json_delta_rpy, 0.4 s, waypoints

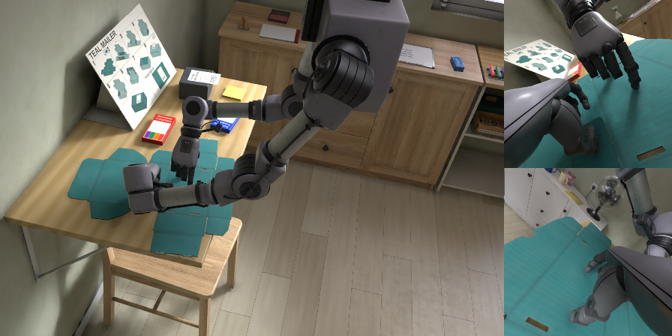R 392 -31 997, 7 1 -100, 2 100 1, 50, tips 15 2 125, 24 90 126, 5 44 73, -11 40 65, -27 38 58. L 489 34 994, -3 -17 -99, -9 98 -16, 18, tips 16 -23 109, 23 -69 110, 5 -43 74, -11 -40 66, -27 -37 59. Base. Camera 232 1193 2133, -2 -76 -66, -99 -6 10

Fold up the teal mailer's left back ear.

{"right": {"position": {"x": -2.3, "y": -1.7, "z": -9.1}, "rotation": {"roll": -0.6, "pitch": -0.1, "yaw": -0.1}, "grip": 0.55, "thumb": {"thumb_x": -0.1, "thumb_y": -1.4, "thumb_z": -0.1}, "index": {"index_x": -0.1, "index_y": 1.5, "index_z": 0.1}, "middle": {"middle_x": 0.0, "middle_y": 0.0, "middle_z": 0.1}, "ring": {"ring_x": 0.0, "ring_y": 0.0, "ring_z": 0.1}, "little": {"little_x": 0.0, "little_y": 0.0, "little_z": 0.1}}, "left": {"position": {"x": -0.7, "y": 4.0, "z": 8.6}, "rotation": {"roll": 0.0, "pitch": -0.2, "yaw": 0.1}, "thumb": {"thumb_x": -0.9, "thumb_y": 0.3, "thumb_z": -0.1}, "index": {"index_x": -0.4, "index_y": 0.1, "index_z": 0.2}, "middle": {"middle_x": 0.0, "middle_y": 0.0, "middle_z": -0.6}, "ring": {"ring_x": 0.0, "ring_y": 0.0, "ring_z": 0.5}, "little": {"little_x": -0.2, "little_y": 0.0, "little_z": 0.1}}}
